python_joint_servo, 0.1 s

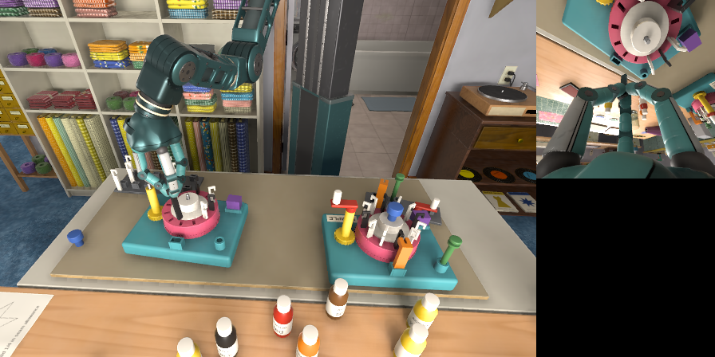R joints -39 37 74 -24 -88 -113, 515 336 194, -4 26 -97, -88 44 16, 1, tips 0 -9 151, 8 4 152, -8 5 152. Torso joints 839. Base. Camera 570 830 559, -39 -70 -59, -87 49 0
arm.servo_j([-0.677, 0.651, 1.298, -0.416, -1.544, -1.981])
arm.gripper.move(0.001)
arm.move_thumb(0.000, -0.009, 0.151)
arm.move_index(0.008, 0.004, 0.152)
arm.move_middle(-0.008, 0.005, 0.152)
torso.move(0.839)
base.move(0.000, 0.000, 0.000)

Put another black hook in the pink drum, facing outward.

arm.servo_j([-0.709, 0.653, 1.276, -0.472, -1.494, -2.122])
arm.gripper.move(0.000)
arm.move_thumb(0.000, -0.002, 0.148)
arm.move_index(-0.002, -0.001, 0.146)
arm.move_middle(0.001, -0.001, 0.146)
